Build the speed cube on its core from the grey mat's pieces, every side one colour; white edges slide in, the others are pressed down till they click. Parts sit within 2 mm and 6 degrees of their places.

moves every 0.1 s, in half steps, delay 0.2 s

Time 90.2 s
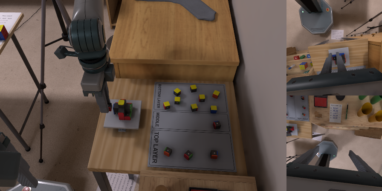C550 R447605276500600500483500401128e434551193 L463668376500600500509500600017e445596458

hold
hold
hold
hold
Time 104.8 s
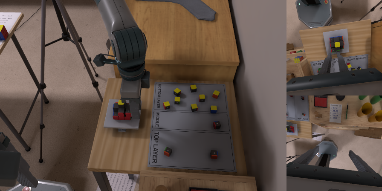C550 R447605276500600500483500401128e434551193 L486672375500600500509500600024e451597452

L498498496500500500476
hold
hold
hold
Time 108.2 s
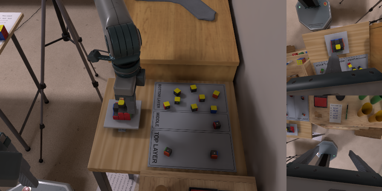C550 R447605276500600500483500401128e434551193 L484668374500600500515500599006e452595453

L645488498500582498500e551480441
L651504498500586498500e554486431
L653518497500588498500
L653534499500588498500
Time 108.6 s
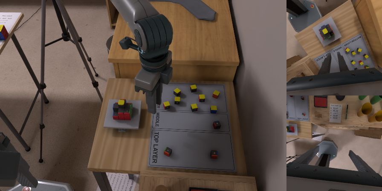C550 R447605276500600500483500401128e434551193 L506664374499600500554501584026e460591444

L653546499500586496500
L643550499500580496500
L627552499500572496500
L597542500502556496500
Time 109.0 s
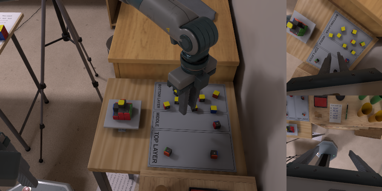C550 R447605276500600500483500401128e434551193 L530669374498600499586502551026e469592429

L566532500502540496500
L536518502502524496500
L516508500
hold
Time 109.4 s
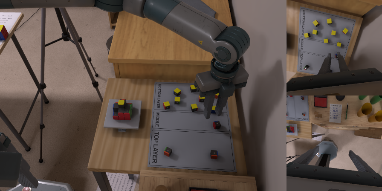C550 R447605276500600500483500401128e434551193 L544675374499600500597501525026e473593419

hold
hold
hold
hold
hold
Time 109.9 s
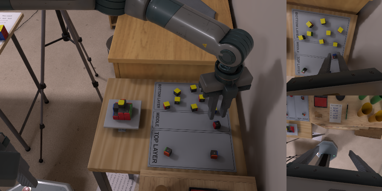C550 R447605276500600500483500401128e434551193 L547677374500600500598500520026e474594417

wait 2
L498508498
L498518498
L496526498
L496528500
L498524500500498500500
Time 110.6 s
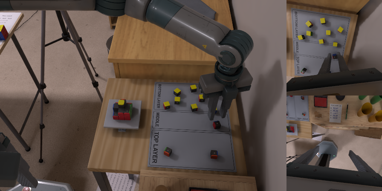C550 R447605276500600500483500401128e434551193 L547678374500600500598500520026e474595416

L498520500
L498512500
hold
hold
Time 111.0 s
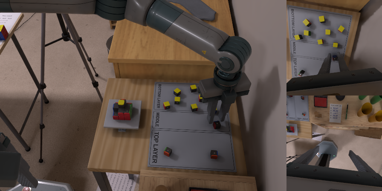C550 R447605276500600500483500401128e434551193 L547682374500600500598500520026e473597415

hold
L496498500500500500486
hold
hold
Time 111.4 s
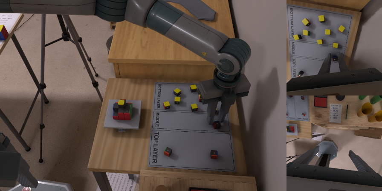C550 R447605276500600500483500401128e434551193 L547683374500600500598500520025e473597414

L498498498
L498498498500500500492
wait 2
L498484500
L498466500
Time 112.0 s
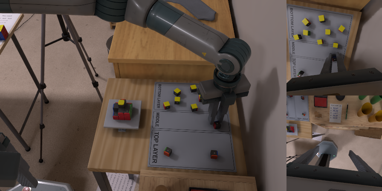C550 R447605276500600500483500401128e434551193 L547683374500600500598500520017e474597414

L498432500
L496402500
L496380500
L492376501
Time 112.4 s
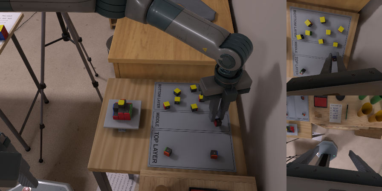C550 R447605276500600500483500401128e434551193 L547678374500600500598500520017e474595415

L476396501500492500500
L454424502500482500500
L420456502500466500500
L390476503500452502500
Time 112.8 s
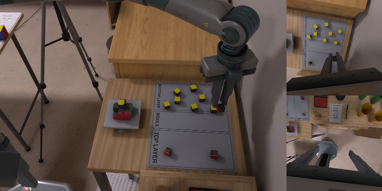C550 R447605276500600500483500401128e434551193 L545660374500600500597500522017e474586420

L364488505500442502500
L345494505498434502500
L337498504498430502500
L331500504498428502500
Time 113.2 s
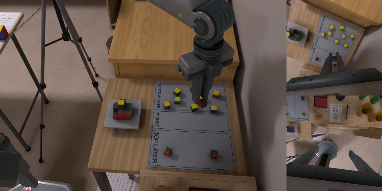C550 R447605276500600500483500401128e434551193 L529656374501600500589499546017e469585432

L331500502500428502500e448506571
L331500502500426504500
L331500502500426504500
L331500504498428504500
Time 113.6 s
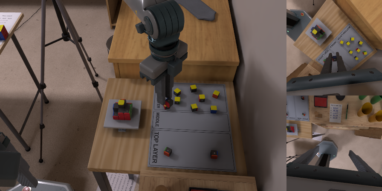C550 R447605276500600500483500401128e434551193 L504656375502600500565499576017e459587446

L337500504498430502500
L349498504498436502500
L375500501500446502500
L403500502500458502500e482506516
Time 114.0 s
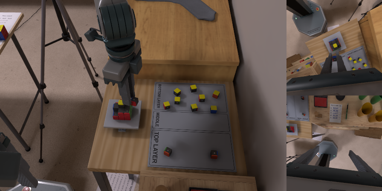C550 R447605276500600500483500401128e434551193 L478656375501600500532500595017e451588455

L439500499500474502500e493500507
L468500500500486502500
L486506500
L494516499
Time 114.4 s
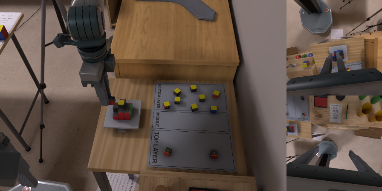C550 R447605276500600500483500401128e434551193 L464656376501600500510500599017e447589459

L496542498
L498564498
L496570498
L498560500
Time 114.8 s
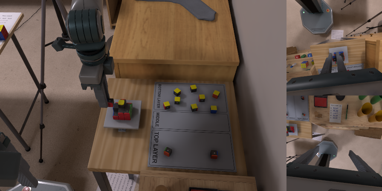C550 R447605276500600500483500401128e434551193 L463660376500600500509500600017e447590459

L498538500
hold
hold
hold
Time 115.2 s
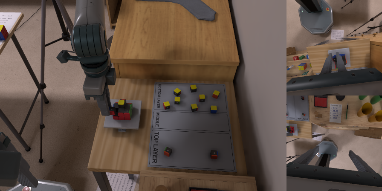C550 R447605276500600500483500401128e434551193 L463669376500600500509500600017e446595459

hold
L500504500
L500510502
L502512504
L503510506
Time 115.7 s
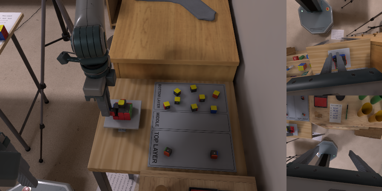C550 R447605276500600500483500401128e434551193 L463670376500600500509500600017e446596459

L503506506
hold
hold
L500500500500500500510
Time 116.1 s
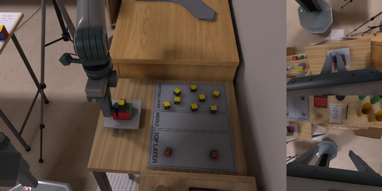C550 R447605276500600500483500401128e434551193 L464672377500600500509500600017e445596459

L500500498500500500507
hold
hold
hold
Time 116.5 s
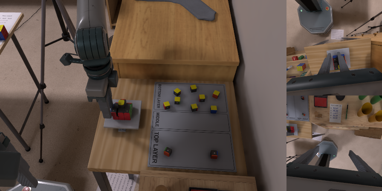C550 R447605276500600500483500401128e434551193 L464672377500600500509500600024e445596459

hold
L490498499
L482496500
L482496500
hold
L494498497
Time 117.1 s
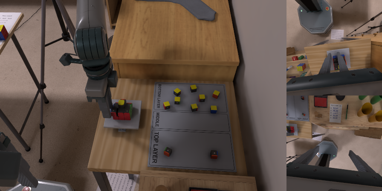C550 R447605276500600500483500401128e434551193 L463672377500600500509500600024e445596459

L495498495
L497498494500500500476
hold
hold
